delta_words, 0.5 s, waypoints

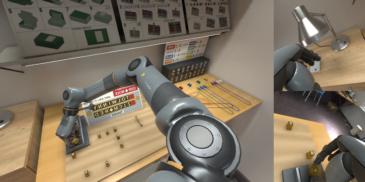R -304 558 336, 1 100 1, -31 1 -95, 10, tips 16 28 123, 25 65 125, 6 45 64, -13 42 57. L -534 192 79, 0 100 0, 77 0 -63, 96, tips 17 13 122, 29 -106 123, 6 -107 125, -18 -107 121. Base. Head -51 38. Camera 1495, 0 61 79, 100 0 0

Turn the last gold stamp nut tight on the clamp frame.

R right 2 down 2 cw 60 tipleft 1 close 10t504513497i499487496m500499501r500500500 L left 1 near 1 tipaway 0 B500500500 E501500
